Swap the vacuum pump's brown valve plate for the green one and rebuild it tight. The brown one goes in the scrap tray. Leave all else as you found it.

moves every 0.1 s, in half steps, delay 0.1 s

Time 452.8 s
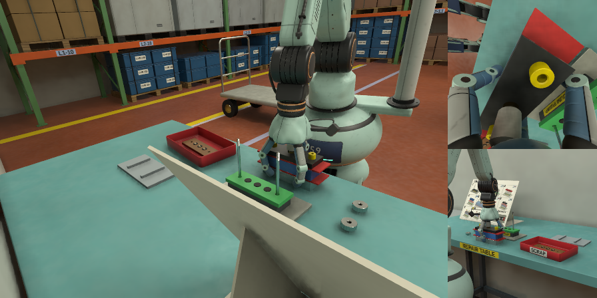C525 R535583390500600500427500432067t500456647i535520646m465520646e559447430

Rt500510498i488493497m512493497
Rt500512497i488493496m512493496
Rt500518496i487491496m513491496
Rt500519496i491491497m509491497
Ri494491498m506491498
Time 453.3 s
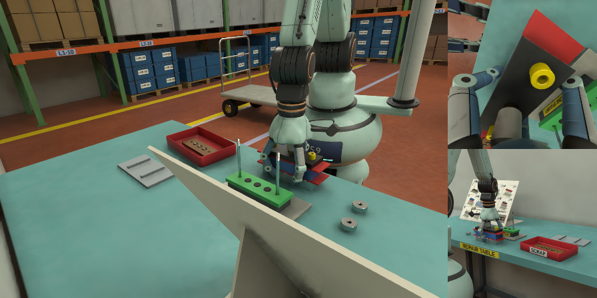C525 R535584390500600500427500432053t500457646i525518644m475518644e559447430

Rt500518496i496490498m504490498
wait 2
R500488498i497489498m504488498
R500474498
R498454500
R498436500i497488497m503488497
R493416495
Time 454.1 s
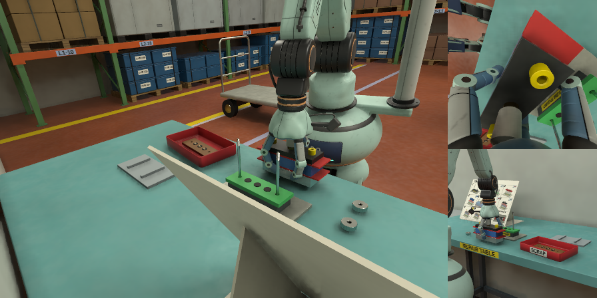C525 R535577390500600500427499432053t500457647i525517645m475517645e563443435

R489408489i498488498m502488497
R482410484
R475414479
R464420468i499488498m501488498
R455432459
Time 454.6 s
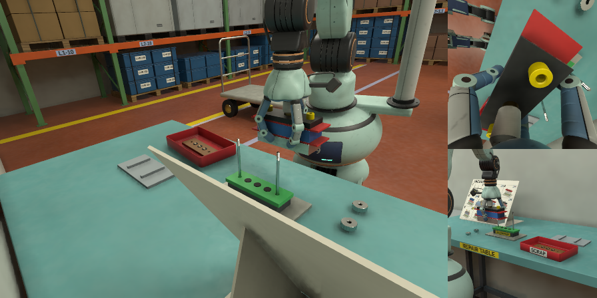C525 R529552384500600499427499432054t500456647i526517645m475517645e567439444

R448448452
R441462447
R441476447
R450490454
R466504470
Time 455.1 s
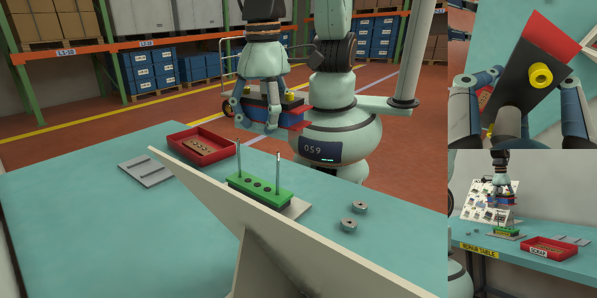C525 R515544372500600500427500432054t500456647i526517645m475517646e560444435

R484514486
R495510495
hold
hold
hold
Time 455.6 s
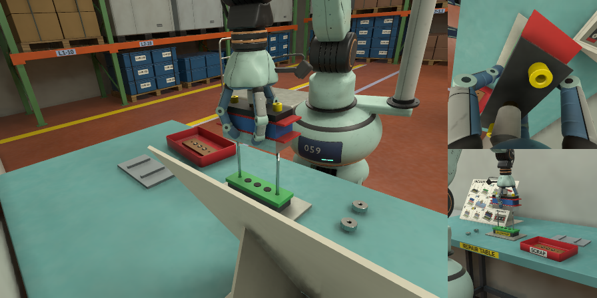C525 R512547368500600500427500432054t500456647i526517646m474517646e558446432

hold
hold
hold
R500496502
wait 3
R502500500502502500500
R504506498
R504508498
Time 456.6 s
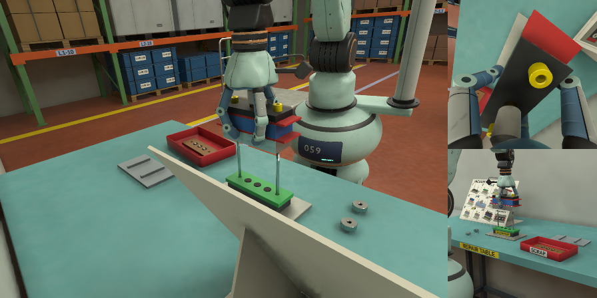C525 R512548368500600500427500432054t500456647i526517646m474517646e558447432

R502508500
R500506502
R500506502
R500506500
R500506500
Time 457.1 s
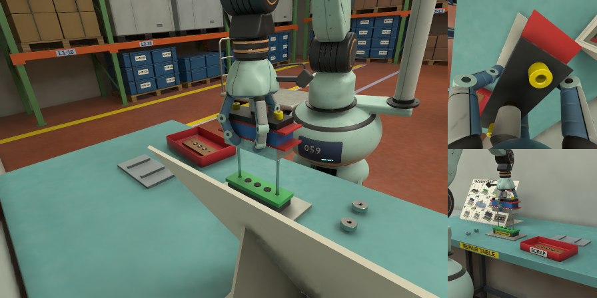C525 R512551368500600500426500432054t500456647i526517646m474517646e557448431

hold
hold
R502496502
hold
R500494500
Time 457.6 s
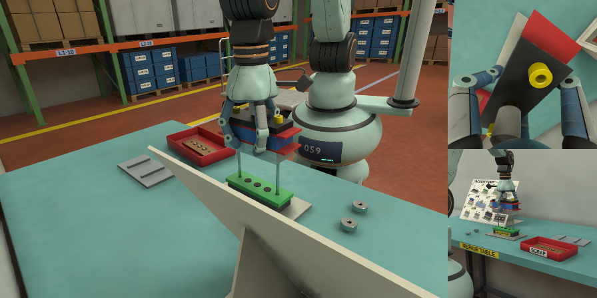C525 R513553368500600500426500432054t500456647i526517646m475517646e557448431

hold
hold
hold
R500508500
R500520500
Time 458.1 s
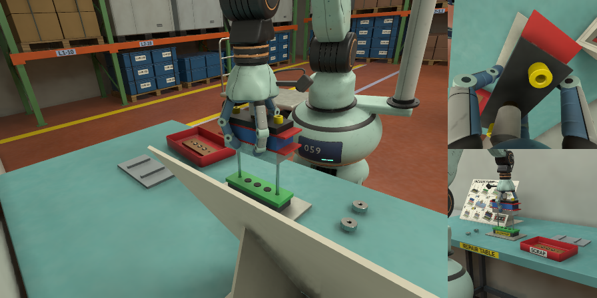C525 R512554368500600500426500432054t500456647i526517646m474517646e556448430

R502528502
R502530502
R500532500
R500534500
R500534502
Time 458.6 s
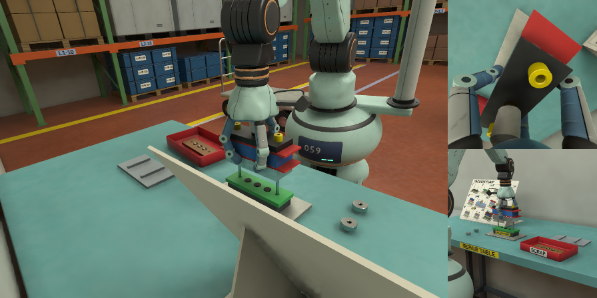C525 R512564368500600500426500432054t500456647i526516646m475517646e554451427

R500532502
R500532500
R500530500
R500522500500500498500
R502514502
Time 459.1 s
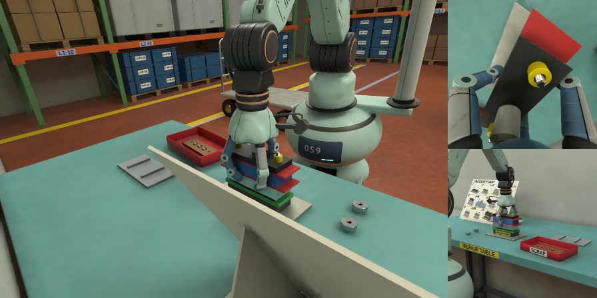C525 R512573368500600500426500432054t500456647i526516646m475516645e551455423

R502504502
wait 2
R500508502500500500500t500510498i499495499m501496499
Rt500501500i500500501m500500501
Rt500498500i502501500m498501500
Rt500496500i504501500m496501500
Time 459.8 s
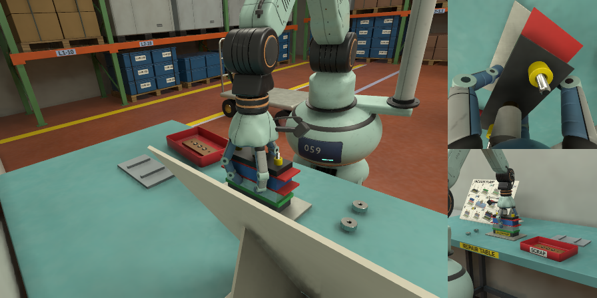C525 R512574368500600500426500432055t500455647i526518646m475518646e551455423

Rt500490500i515507500m484507500
Rt500484500i524511500m475511500
Rt500491500i520509500m479509500
Rt500500499i509504500m490504500
Rm499500500
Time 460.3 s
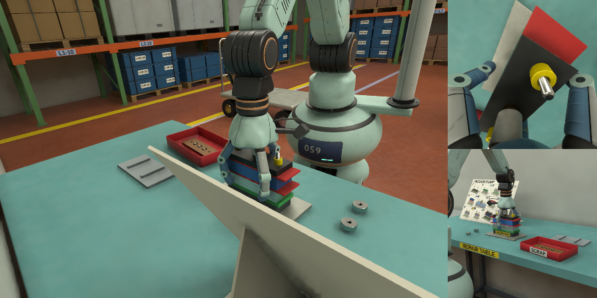C525 R512574368500600500426500432097t500441647i548528646m452528646e551455423

Rt500503500
hold
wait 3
R500482500
R500464500
R500442500
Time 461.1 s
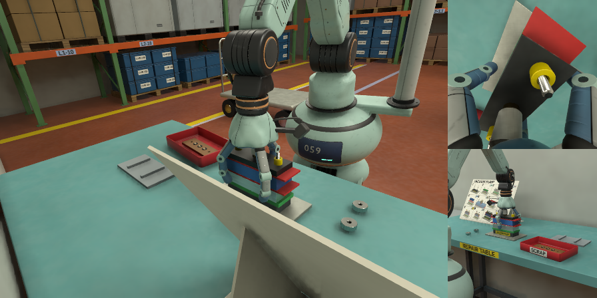C525 R512570368500600500426500432094t500445647i548528646m452527646e552454424

R500428500
R500416500
R504414498500498500500t500503500i497499500m502499500
R519426490502488500500t500502500i494497500m506497500
R537440477502474500500t500502500i496497500m505497500
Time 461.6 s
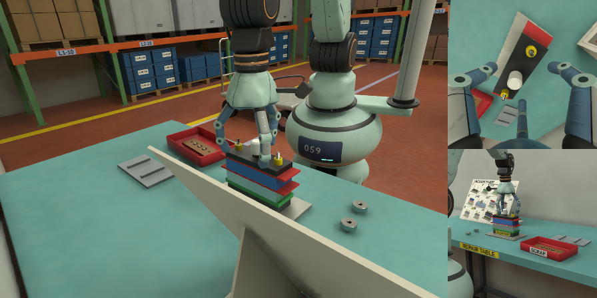C525 R514549367500600500429500429090t500447647i546527646m454526646e558447431

R560468464500454500500t500503500i495497500m505497500
R581490452500438500500t500509500i495497500m505497500
R592506448502432498500t500512500
R592514448502434498500t500512500i491495500m509495500
R587530451500436498500t500501500i498499500m502499500
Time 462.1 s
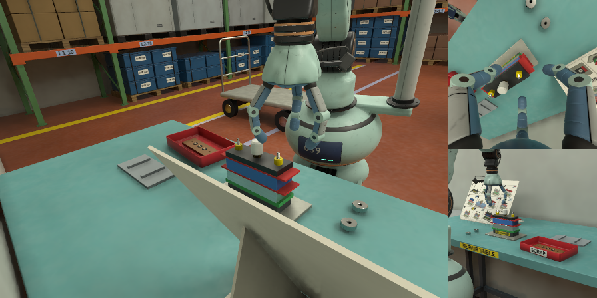C525 R533546357500600501470501405073t500457647i540523646m461523646e565446428

R579546454498442498500t500504499i492495499m508495499
R568566461500450498500t500505500i496498500m504498500
R553580471500460500500t500505500i491495500m508495500
R536588479498474500500t500504501i497498501m503498501
R521584487498486498500t500505500i496498500m503498500
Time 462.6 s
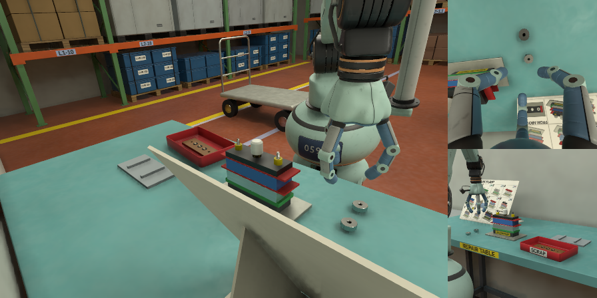C525 R552563347499600501517501401054t500464647i530517646m470517646e567454416

R509564495t500502500
R504544500500498500500t500506498i492495498m508496498
R500520502t500503499i497498499m503499499
Rt500508498i492495498m508496498
R500500500t500499501i503502501m498501501
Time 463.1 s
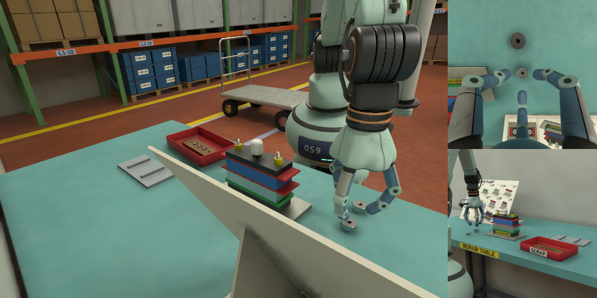C525 R554576346500600501521501402041t500471646i524514645m475515645e567458412

Rt500497501
Rm496502502
Ri502501501
hold
hold
R500512500
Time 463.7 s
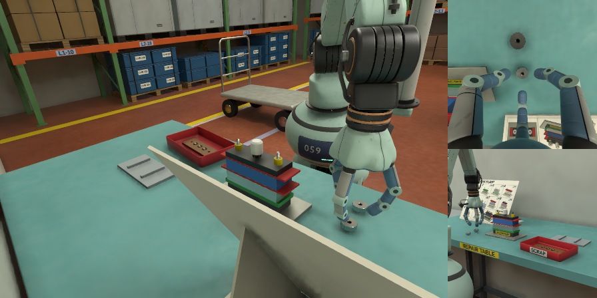C525 R554576346500600500521500402046t500469646i527516647m473516647e567458412

R502522498i499500500m501499500
R502530498t500507498i490494496m510494496
R500532498t500503500i497498500m503498500
R500530500t500508498i490494496m510494496
R500520500t500498501i502501501m498501501
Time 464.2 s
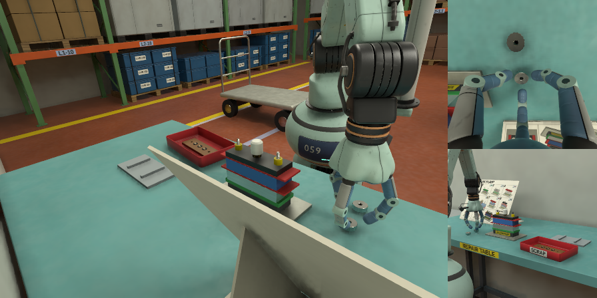C525 R554582345500600501521501402035t500473646i522513645m478512645e566461408

R500510500t500498501i503502501m497502501
R500504502m494503502
Rm497502501
Rt500504501i497498501m503498501
Rt500505500
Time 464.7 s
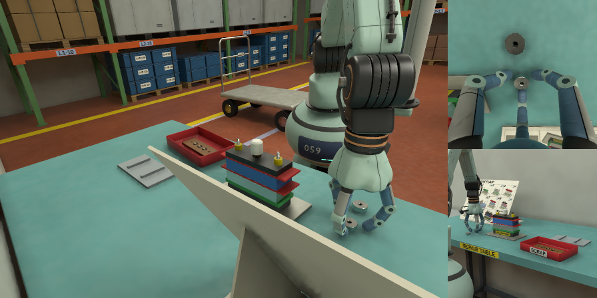C525 R554584345500600500521501402039t500472646i524514646m476514646e566462407

Rt500505500i496498500m504498500
Rt500506500i495497500m505497500
Rt500504499i495497498m505497498
Rt500514494i483490491m517490491
Rt500516492i480488488m521488488
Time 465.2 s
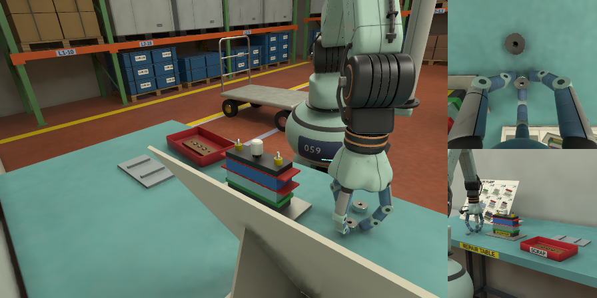C525 R554584345500600500521500402024t500480647i517510646m482511646e566462407

Rt500512494i486492493m515491492
Rt500515493i483491491m518489490
Rm517488490
hold
hold
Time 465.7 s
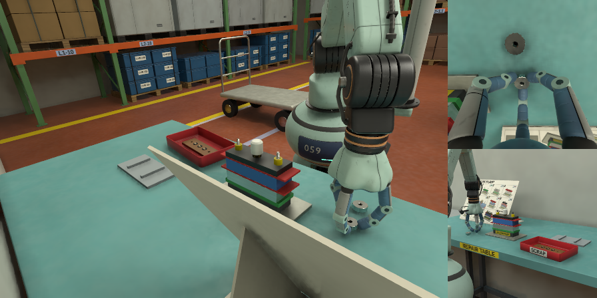C525 R554584345500600500521501402021t500481646i515509645m484510645e566462407

R500482500
R498462500498498500500
R496438502498492500500
R492416503500484500500
R485402508502468500500
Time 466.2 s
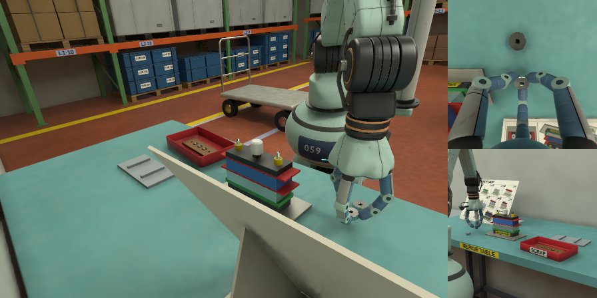C525 R553571346500600499527500404021t500481646i515509645m484510645e567456414

R475402513502450500500t500517492i481490489m519486488
R464410519502428500500t500519490i479488487m522484486
R457426524502414500500t500521489i477487485m524483484
R455444524502406500500
R455460524502404500500t500520489i478487486
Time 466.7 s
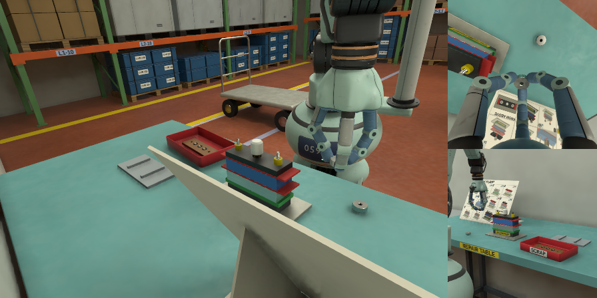C525 R543549351500600500583500444021t500481646i515508645m483510645e566448425

R455472524502402500500i479488486m523484484
R453480526500400500500
R453488526500402500500
R453492526502402500500
R455502526502404500500
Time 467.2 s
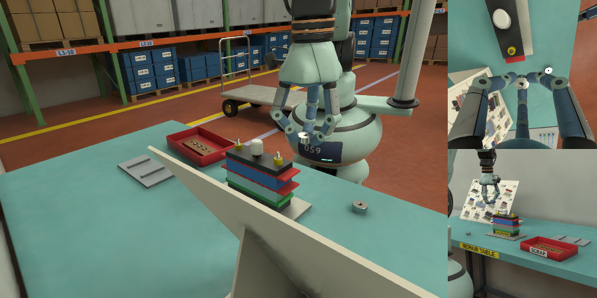C525 R530544358501600500595499532020t500481646i515508645m483510645e563446430

R457512524500408500500i478489486m523482483
R470522516500436502500
R487528508500468502500
R496520502500486500500t500518491i481490489m521484486
R498508500t500514493i486493493m516486490
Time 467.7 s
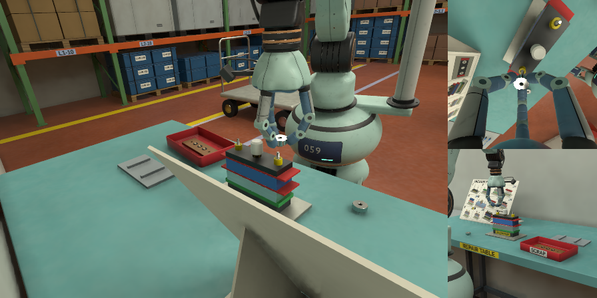C525 R524549361500600500568500574021t500481646i514508645m483510646e561447430

hold
hold
hold
R498504502
R497506504
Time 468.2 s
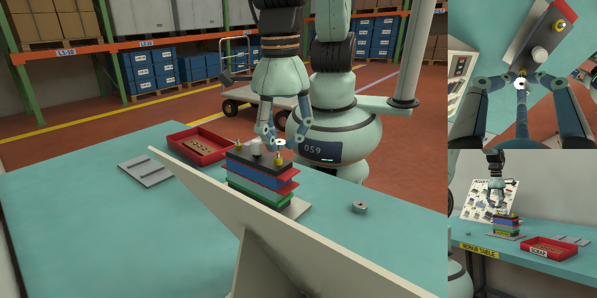C525 R523550361500600500568500574021t500480646i514509645m482508646e560447429

R496510502
R498510500t500515493i487491492m517488490
R500512500
R502512502
R500510502t500517491i485488490m521488487
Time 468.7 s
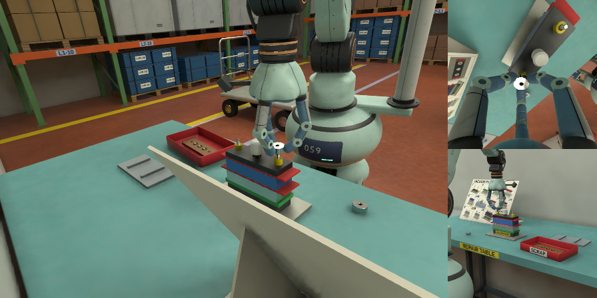C525 R523553362500600500568500574021t500480646i514509645m482508646e560448429

R498506500t500516492i486489492m519488489
Ri487490492m519489489
R498502500t500518491i484489490m521486487
R498500500t500520489i481487487m524484484
Rt500521488i479486485m526483482
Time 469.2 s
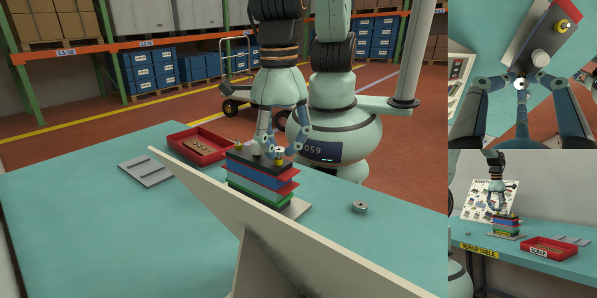C525 R523554362501600500568500574021t500481646i514508645m482509646e560448428

hold
hold
R502500498500548502500t499522488i478486484m527482480
R504500498500598502500
R502498498498618500500i476486484m526480480
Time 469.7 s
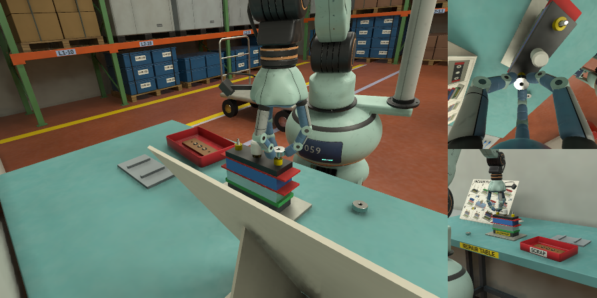C525 R524554362500600500589500545020t500481645i515507645m484511645e560448428

R500498498498620500500t499523487i474487483m526479480
R500500498500618500500i473487482
R500500498500618500500m525478480
R500498498500620500500i474488483
R498498498500618500500
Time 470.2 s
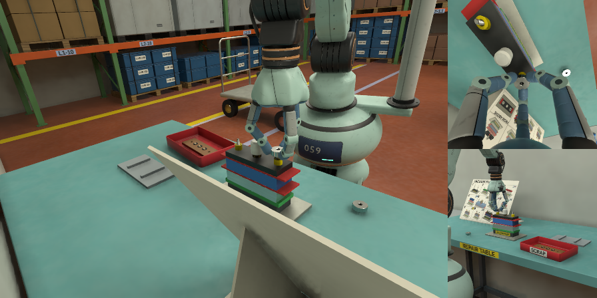C525 R524554362500600500585500448020t500481645i516507645m485511645e560448428

R498500498500618500500
R498500500500618502500
R498498500498620502500
R498498500498618500500
R498500502498620500500
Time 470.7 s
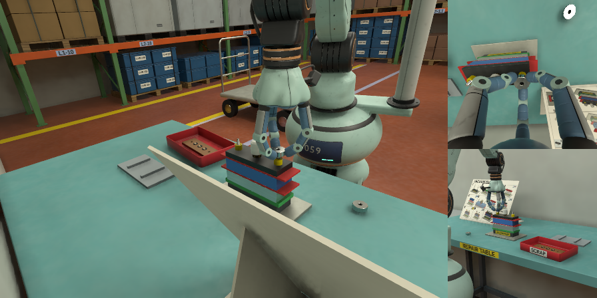C525 R524554361500600500491500400020t500481645i515507645m484510645e560448428

R498500502500620500500i474489483m524477480
R498498502500620500500
R498500502500618500500
R498500502500620500500
R500498504500618500500
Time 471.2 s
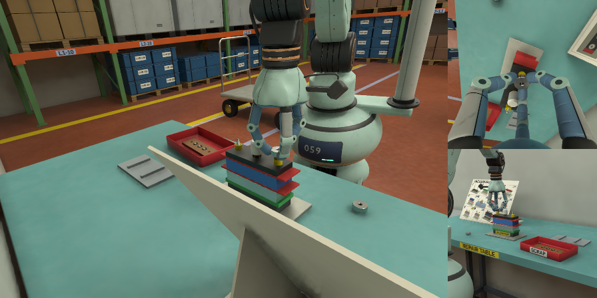C525 R524554361500600500406500465020t500481645i515508645m484510645e560448428

R500500504500620502500
R500500504500618502500
R502498504498618500500
R502500504498620500500
R502500502500618500500
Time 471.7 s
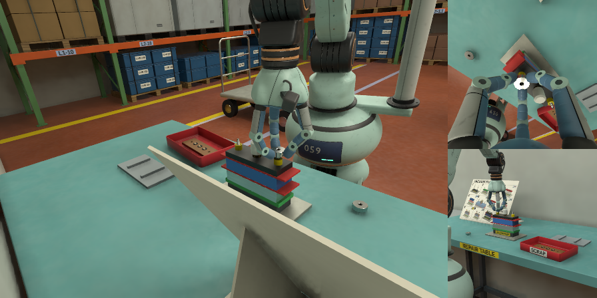C525 R523554361500600499428500569020t500481645i515508645m484510645e560448428

R502498502500612500500t500518491i480492489m521485486
R502494502500570500500t500506497i493497497m507493496
R504490500500520500500t500499500i501500500m499500500
R502484500500478500500t500498500i501501500m498500500
R502480500500448500500
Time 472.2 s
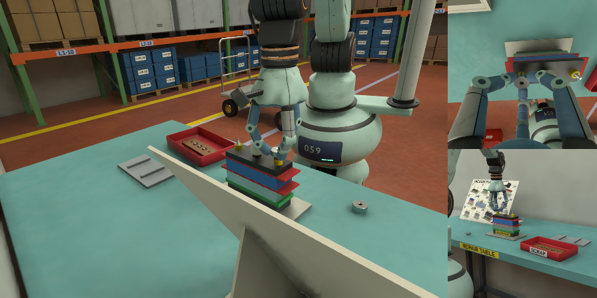C525 R523553361500600500480500598024t500479646i517509646m483511646e560448429

R502488502502418500500
R500498500502394500500t500499500i502502500m499501500
R500500500500382500500t500498501i503502501m498501501
R500500500500380498500t500498501i503503501m498501501
R500500500502382498500t500498501i502502501m498501501
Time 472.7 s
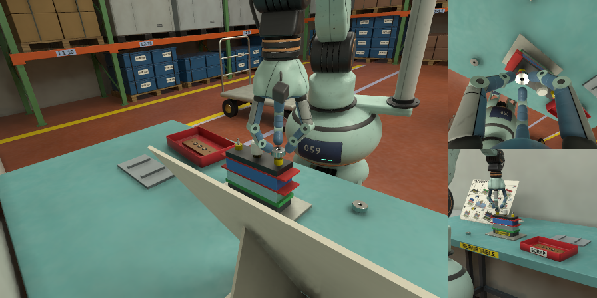C525 R524550361500600500411500546028t500478646i519510646m481511646e561447429

R500500500502382500500i502501500
R500500500500382500500
R500500500500382500500
R500500500500380500500
R500500500502380500500
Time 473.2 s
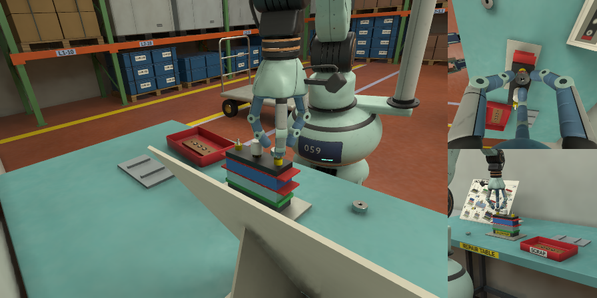C525 R524550361500600500420500440031t500476646i521512646m480512647e561447429

R500500500502384500500
R500502500502382498500
R500500500502380498500
R500500500500380500500
R500500500500382500500
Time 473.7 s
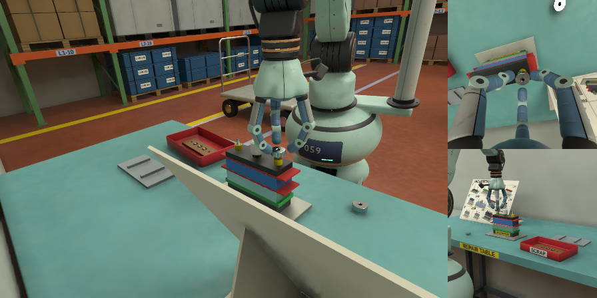C525 R524551361500600500518500402031t500476646i521512646m480512647e561447429

R500500500500380500500
R500500500500382500500
R500500500500384500500
R500500500502380500500
R500500500502380500500
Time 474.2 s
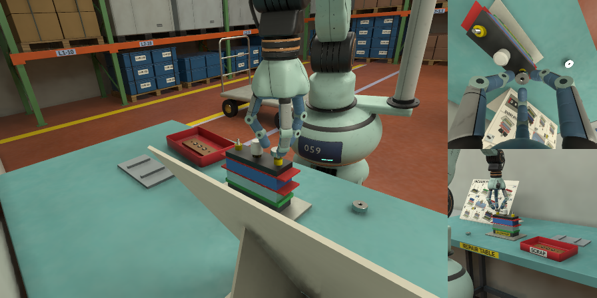C525 R524551361500600500596500473031t500476646i521512646m480512647e561447429

R500500500500382500500
R500502500500388500500m501499500
R500512500500406500500t500504499i495498499m505497498
R500520500500430500500t500505500i497499500m504498500
R500514500500462500500i497498500m504498500
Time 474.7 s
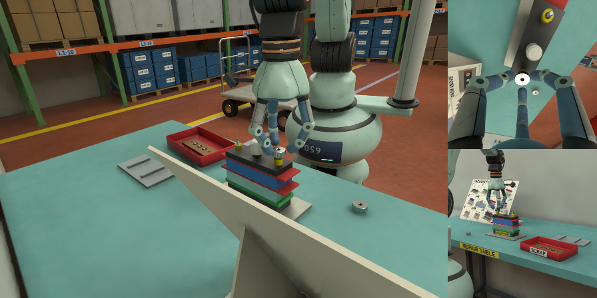C525 R524552361500600500575500566027t500478646i519511646m482510646e560448428

Rt500499500i501500500m499500500
Rt500511495i486492493m514492492
Rt500522488i473484482m527484481
Rt500529482i466480473m535481472
Rt500523487i472485480m529484479
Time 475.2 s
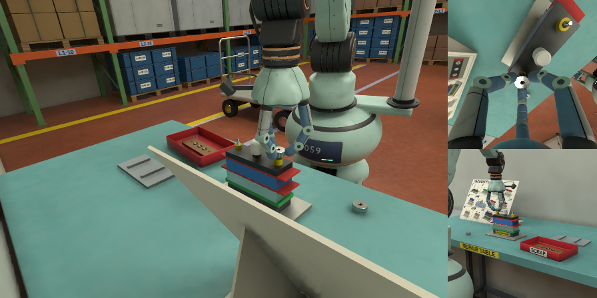C525 R524554361500600500568500574021t500482645i517509645m484509645e560448428

Rt500518490i475488485m525487484
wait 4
R500496502
hold
hold
R500496500500550500500t500523487i470485479m530484478
R500496500500600500500t500520489i473487483m527486482
R500496502500618500500t500522487i470485479m530485478
R500496502500616500500t500525484i467484475m533483474
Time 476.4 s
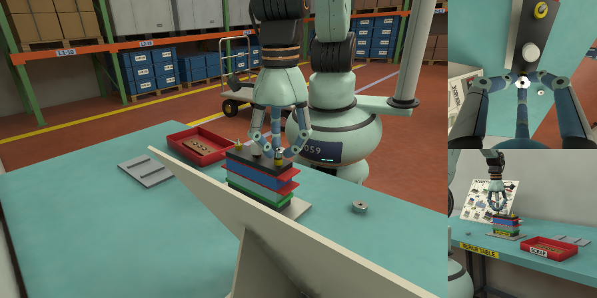C525 R524554361500600500597500524020t500482645i517509645m484509645e560448428

R500496502500618502500t500526484i466483474m534482473
R500496502500618502500
R500496500498620500500
R500496500498620500500
R502496500500620500500
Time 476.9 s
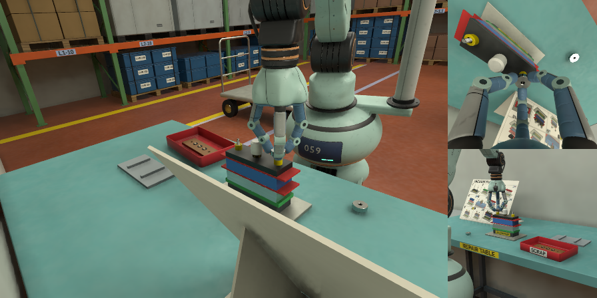C525 R523554362500600500555500416020t500483645i517509645m484509645e560448428

R502496500500620500500
R500496500500618502500
R500496500500618502500
R500496500498618500500i465484473
R500496500498618500500
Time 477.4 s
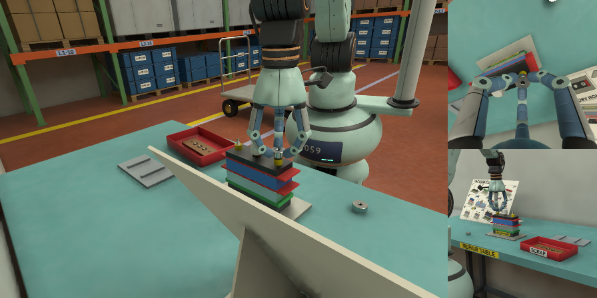C525 R524554362500600500449500414020t500483645i517509645m484509645e560448428

R500496500500618500500
R500496498500620500500
R500496498500618502500
R500496500498618502500
R500496500498618500500
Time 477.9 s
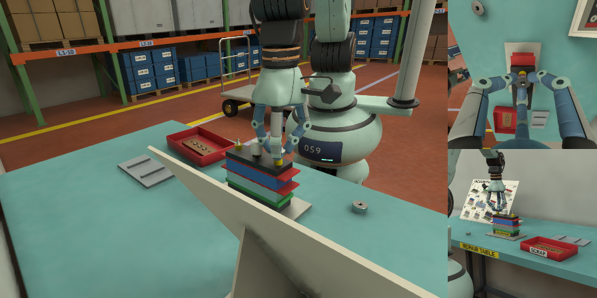C525 R524554362500600500400500498020t500483645i516509645m484508645e560448428

R498496500500620500500m535483472
R498496500500620500500
R500496500498616502500
R498496500498620502500
R498496500500610500500t500520489i472487482m528487481
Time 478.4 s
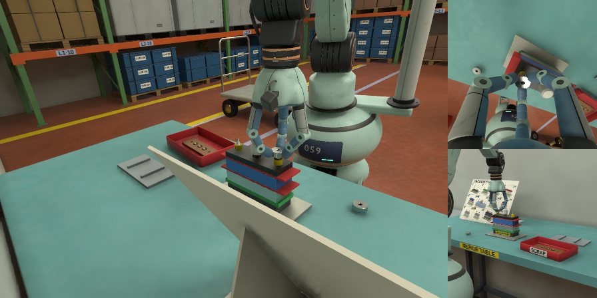C525 R524554361500600500454500589020t500483645i516509645m484509645e560448428

R498494500500570500500t500507497i490495495m511495495
R500490502500522500500t500499500i501500500m499500500
R500484502500478500500t500498500i502501500m498501500
R500480500500446500500
R500488500500416500500
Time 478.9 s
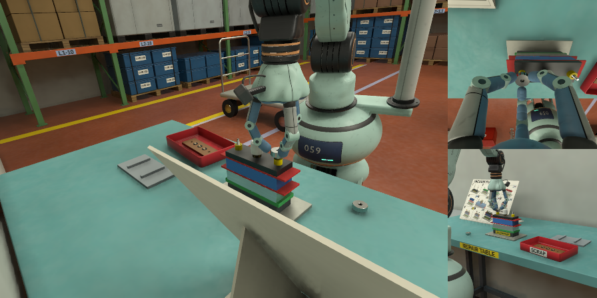C525 R523551361500600500465500594024t500480645i518510645m482510646e560447429

R500498502502394500500t500498500i501501500m498501500
R500502502502382500500t500497501i502501501m498502501
R500502500502380498500t500497501i502502501
R500500500500382498500t500497501
R500500500500382500500
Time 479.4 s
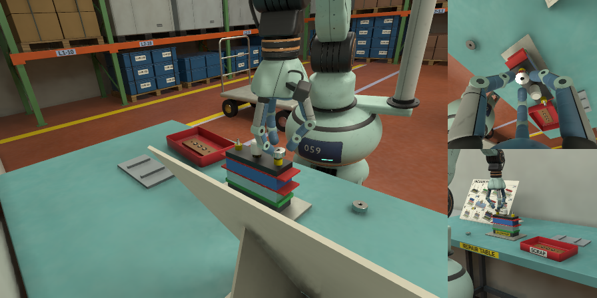C525 R524551361500600500401500515030t500477646i520512646m480511646e560447429

R500500500500380500500m499501500
R500502500502382500500
R500500500502380500500
R500500500502380500500
R500500500500384498500
